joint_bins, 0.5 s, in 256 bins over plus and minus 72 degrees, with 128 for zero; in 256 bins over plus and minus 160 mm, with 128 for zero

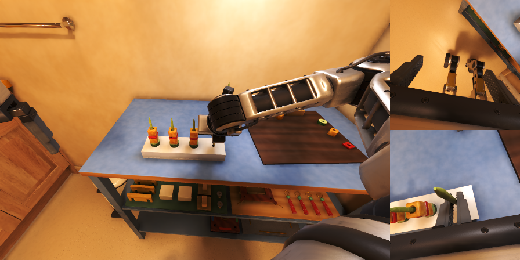R joints 95 60 -105 134 -133 91 107, 423 -265 919, 54 -30 -79, -49 -87 0, 8. L joints 109 45 -87 108 -72 101 -115, 397 169 1053, 0 0 -100, 0 -100 0, 110. Torso joints 371. Camera 116 -38 1252, 68 -34 -65, -44 -90 0

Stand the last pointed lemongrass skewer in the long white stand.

126 127 127 127 126 127 129 16 128 128 128 128 128 128 128 255 128
